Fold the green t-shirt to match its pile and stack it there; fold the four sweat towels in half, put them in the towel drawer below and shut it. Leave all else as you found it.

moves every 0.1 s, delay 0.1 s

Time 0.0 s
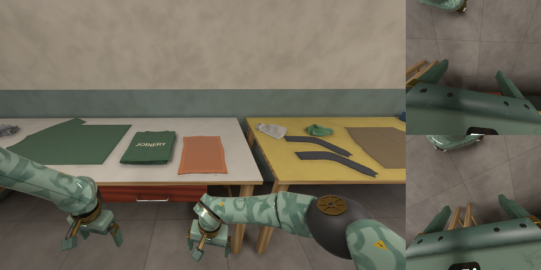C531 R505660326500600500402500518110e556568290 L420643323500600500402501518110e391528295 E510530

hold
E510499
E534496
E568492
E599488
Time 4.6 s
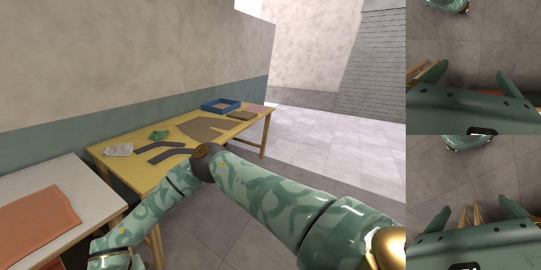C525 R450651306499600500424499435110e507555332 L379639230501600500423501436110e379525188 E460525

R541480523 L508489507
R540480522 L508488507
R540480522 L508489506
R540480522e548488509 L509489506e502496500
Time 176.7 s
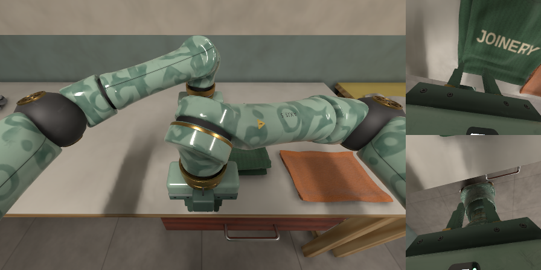C545 R500591286500600500600500500042e573548303 L500591340500600500600500500042e441547303 E500545

B505570501
B505571500
B506571500
B506572500
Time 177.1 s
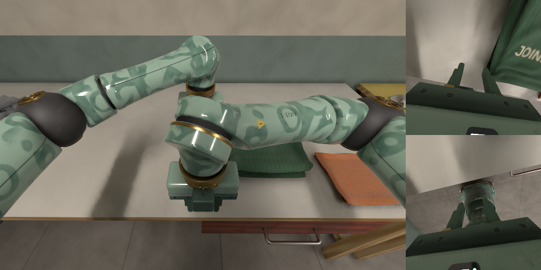C545 R500591286500600500600500500042e573548303 L500591340500600500600500500042e441547303 E500545

B506573501
B506573501
B506573501
B506573500
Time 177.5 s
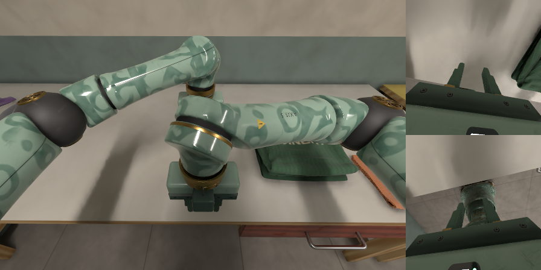C545 R500591286500600500600500500042e569548303 L500591340500600500600500500042e437547304 E500545

B506572500
B506572500
B506571501
B505570501
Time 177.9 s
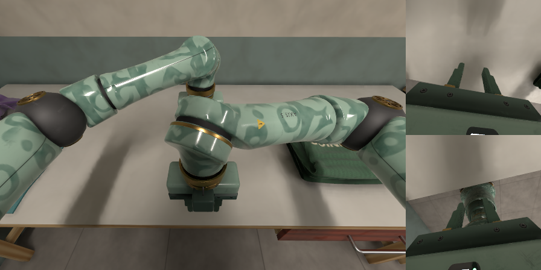C545 R500591286500600500600500500042e573548303 L500591340500600500600500500042e441547303 E500545

B505570501
B506569500
B506567500
B505566500
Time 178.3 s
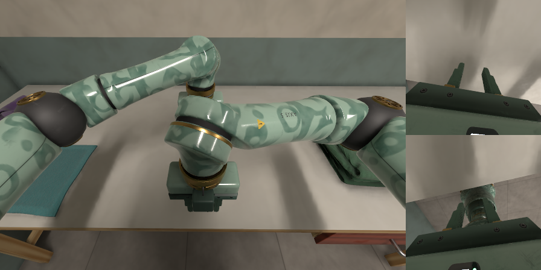C545 R500591286500600500600500500042e573548303 L500591340500600500600500500042e441547303 E500545

B505564500
B505562501
B505561501
B505559500
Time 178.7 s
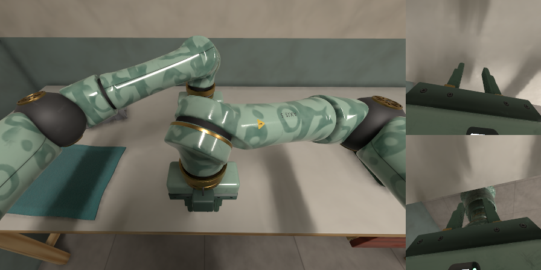C545 R500591286500600500600500500042e573548303 L500591340500600500600500500042e441547303 E500545

B504556500
B504554501
B504552501
B504549500
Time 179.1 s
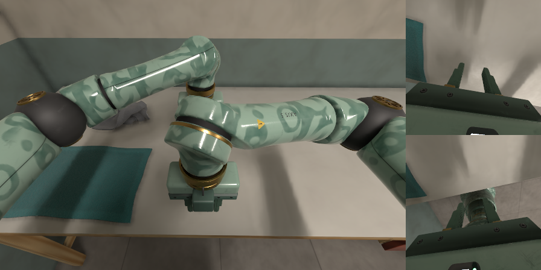C545 R500591286500600500600500500042e569548303 L500591340500600500600500500042e437547304 E500545

B504546500
B504544500
B503541500
B503538500
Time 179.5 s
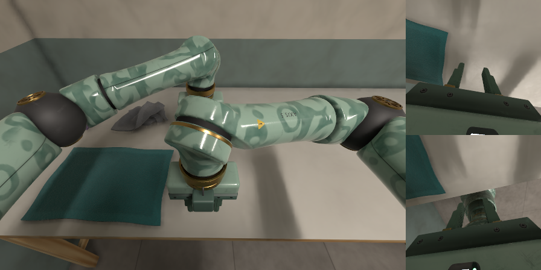C545 R500591286500600500600500500042e569548303 L500591340500600500600500500042e437547304 E500545

B503534500
B503531500
B502528501
B502525501
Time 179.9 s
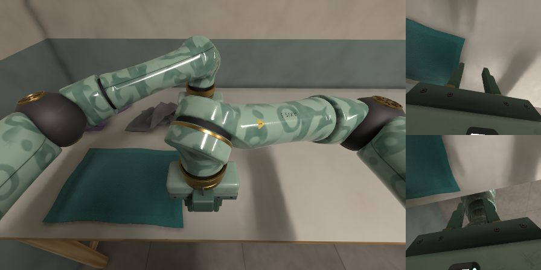C545 R500591286500600500600500500042e571548303 L500591340500600500600500500042e439547303 E500545

B502522500
B502518500
B501515500
B501511500
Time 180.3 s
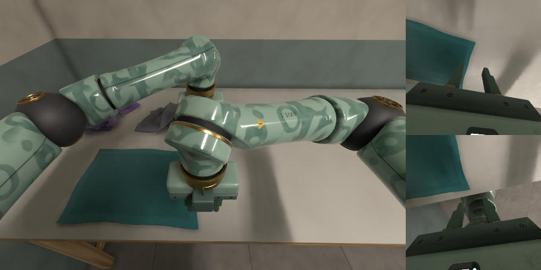C545 R500591286500600500600500500042e570548303 L500591340500600500600500500042e438546303 E500545

B500508500
hold
hold
hold
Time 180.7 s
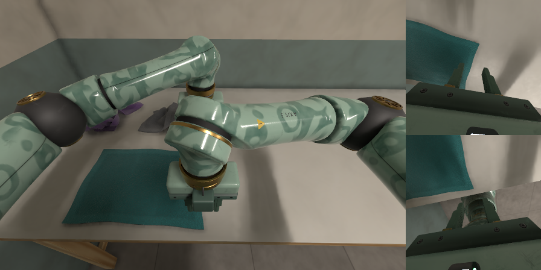C545 R500591286500600500600500500042e569548303 L500591340500600500600500500042e438547304 E500545

hold
hold
R496517502 L499517502
R493535505500501501500 L498535506500501501500
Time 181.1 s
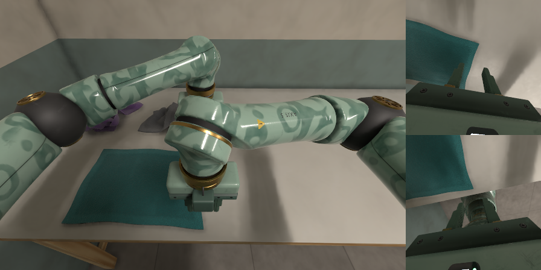C545 R500591286500600500600500500042e569548303 L500591340500600500600500500042e437546304 E500545

R492542506500501502500 L497543507500501502500
R492541506500501502500 L497542507500501502500
R492541505500501502500 L498541507
R493538505 L498538506501501501500
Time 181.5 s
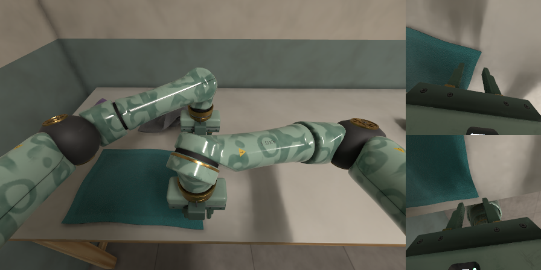C545 R497608289498600500600502499042e568559301 L499608343498600499600502499042e440557302 E500545

R496523503 L498524504
R498507500501500501500
hold
hold
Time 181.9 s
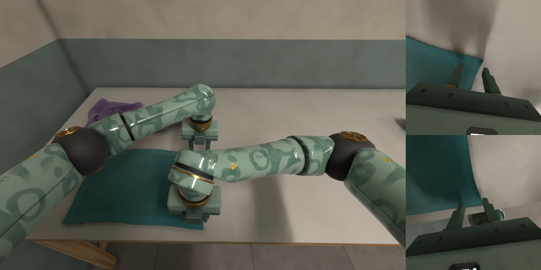C545 R495618290497600500600503499042e568565300 L499618345497600500600503498042e442563300 E500545

R500504500 L500504500
R500508500 L500508500
R501509499 L500509499
R501509499 L500509499
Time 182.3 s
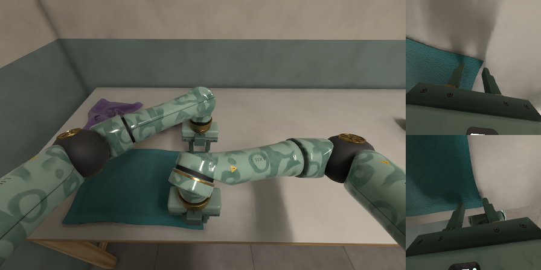C545 R495621290497600500600503499042e568566299 L499621345497600500600503498042e442564300 E500545

R500509500e500501500 L500509499
R500508500e500498501 L500508500
R500504500e500498500 L500505500
hold
